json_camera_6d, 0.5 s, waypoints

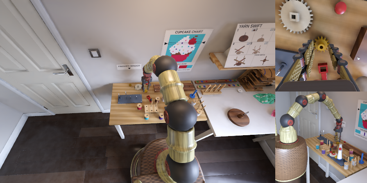R 84 -29 1149, 0 57 82, 95 -25 17, 36. Base. Camera 977, 0 -57 -82
{"arm": {"position": [0.084, -0.029, 1.149], "rotation": [-0.303, -0.785, 0.541, 0.953, -0.248, 0.174], "gripper": 0.036}, "base": [0.000, 0.000, 0.000]}

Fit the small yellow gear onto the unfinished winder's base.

{"arm": {"position": [0.084, -0.021, 1.161], "rotation": [-0.297, -0.788, 0.540, 0.955, -0.243, 0.171], "gripper": 0.008}, "base": [0.000, 0.000, 0.000]}
